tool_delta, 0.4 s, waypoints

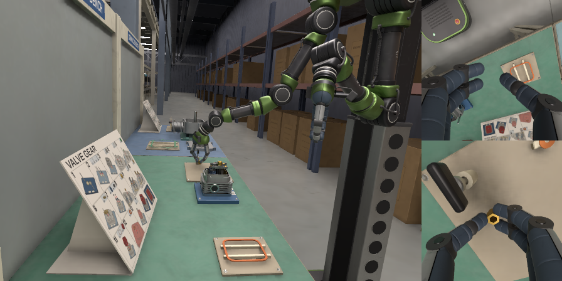R -35 387 1420, 0 100 0, 98 0 -20, 6, tips 0 -13 146, 12 10 147, -12 10 147. L 302 117 758, 0 100 0, -39 0 -92, 20, tips 0 19 145, 12 -18 146, -12 -18 147. Base. Camera 437, 1 19 98, 100 -6 0

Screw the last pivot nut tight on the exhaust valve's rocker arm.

R385555424499500477494t500505499i500495498m500497499 L501500500500500500499t500500500i500500500m500500500 B500500500
